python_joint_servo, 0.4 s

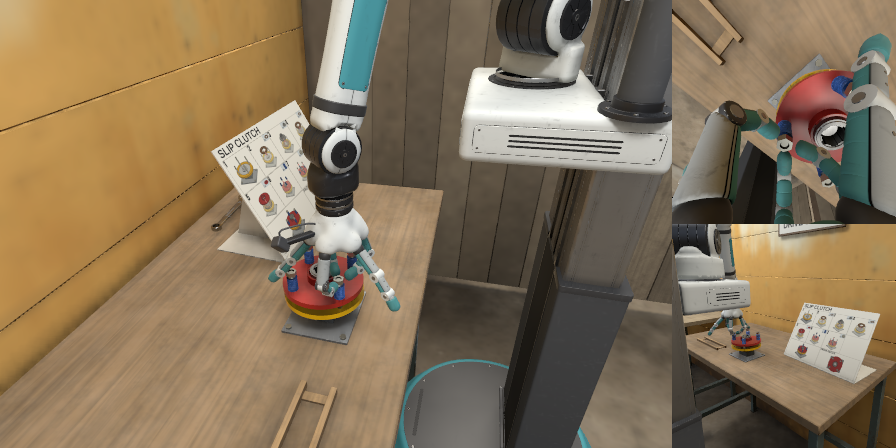R joints -47 42 123 1 16 142, 341 305 118, 0 0 -100, -10 -100 0, 27, tips 0 -21 132, 109 -35 133, 13 17 133, -12 18 133, -110 -36 131. Torso joints 893. Base. Camera 146 864 591, 28 -81 -51, -95 -30 -4
arm.servo_j([-0.822, 0.724, 2.139, 0.016, 0.276, 2.472])
arm.gripper.move(0.027)
arm.move_thumb(0.000, -0.021, 0.132)
arm.move_index(0.109, -0.035, 0.133)
arm.move_middle(0.013, 0.017, 0.133)
arm.move_ring(-0.012, 0.018, 0.133)
arm.move_little(-0.110, -0.036, 0.131)
torso.move(0.893)
base.move(0.000, 0.000, 0.000)

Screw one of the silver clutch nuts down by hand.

arm.servo_j([-0.832, 0.680, 2.163, 0.015, 0.296, 2.484])
arm.move_index(0.112, -0.036, 0.129)
arm.move_middle(0.013, 0.018, 0.133)
arm.move_little(-0.112, -0.036, 0.130)
